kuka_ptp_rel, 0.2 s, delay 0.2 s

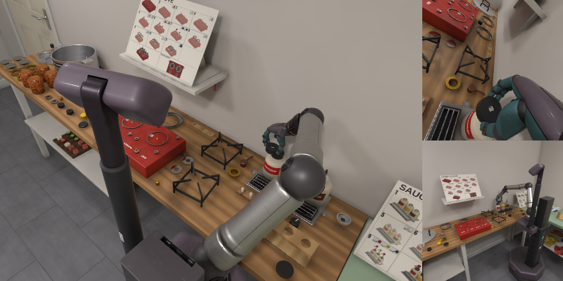R joints 33 37 51 77 7 60 -68, 584 109 189, 1 1 -100, 29 96 1, 45, tips 15 16 124, 24 76 125, 6 76 126, -10 42 56, -22 42 51. Torso joints 616. Base. Camera -252 -216 942, 61 46 -65, 64 -77 5

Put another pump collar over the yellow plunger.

PTP_REL {A1 -1.34, A2 4.81, A3 -0.60, A4 -9.11, A5 -2.01, A6 7.91, A7 -5.30}
GRIP(30.8)
